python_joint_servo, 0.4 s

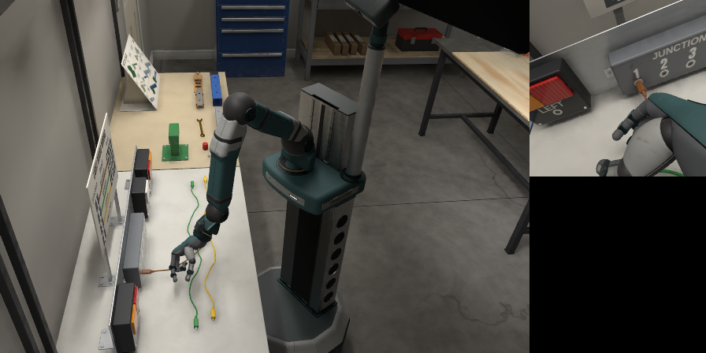R joints -4 46 126 -37 88, 591 73 82, 51 64 -57, 50 -76 -41, 19, tips 15 23 124, 15 70 126, 7 43 74. Torso joints 688. Base. Camera 1075 1021 1256, -52 -61 -59, -78 63 4
arm.servo_j([-0.073, 0.795, 2.196, -0.639, 1.542])
arm.gripper.move(0.019)
arm.move_thumb(0.015, 0.023, 0.124)
arm.move_index(0.015, 0.070, 0.126)
arm.move_middle(0.007, 0.043, 0.074)
torso.move(0.688)
base.move(0.000, 0.000, 0.000)

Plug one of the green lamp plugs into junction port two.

arm.servo_j([-0.147, 0.844, 2.143, -0.674, 1.288])
arm.move_thumb(0.016, 0.023, 0.124)
arm.move_index(0.015, 0.071, 0.126)
